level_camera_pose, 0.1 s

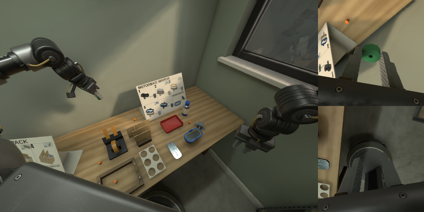R 370 485 206, 0 100 0, 83 0 -56, 31. L -356 411 485, 15 95 27, -87 0 49, 30. Base. Camera 727, 0 71 70, 100 0 0
R593621302500600500583500444031 L411603371515595527413500549030 B500500500

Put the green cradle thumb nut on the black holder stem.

R592621302500600500583500444031 L411603371515595527413500549000 B491500562
